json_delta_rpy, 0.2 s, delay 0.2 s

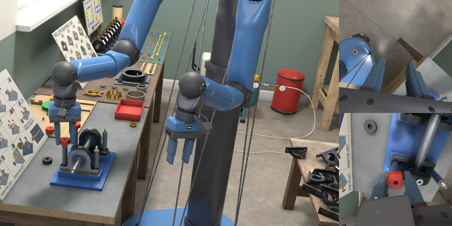R 580 -71 135, 0 0 -100, -90 44 0, 34. L 419 277 179, 14 2 -99, 94 -32 12, 40. Base. Camera 1267 1032 832, -66 -63 -41, -72 69 9

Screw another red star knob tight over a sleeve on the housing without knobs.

{"right": {"rotation": {"roll": 0.0, "pitch": 0.0, "yaw": 1.0}, "grip": 0.53}}
